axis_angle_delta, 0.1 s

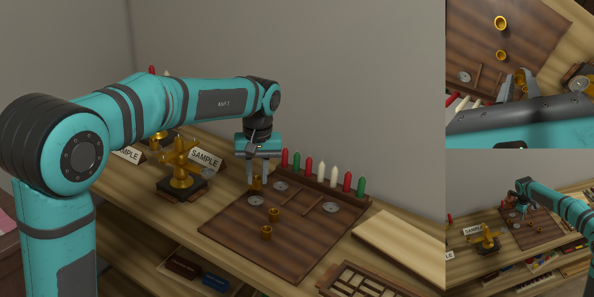R 664 113 112, 0 -1 -100, -71 71 -1, 25. Camera -80 -537 782, 60 62 -51, 71 -70 -2

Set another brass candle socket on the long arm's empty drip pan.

position: -1.8 4.5 1.6; rotation: 0.03 0.04 1.00 10.5; gripper: 0.0
